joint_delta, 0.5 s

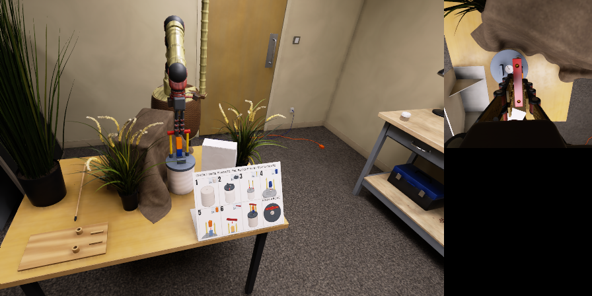R joints -20 30 20 62 0 67 83, 706 241 337, 1 0 -100, -89 -45 -1, 17. Torso joints 235. Base. Camera 1749 576 943, -84 -9 -54, -16 98 7

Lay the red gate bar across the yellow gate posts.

R499502503502499493501519
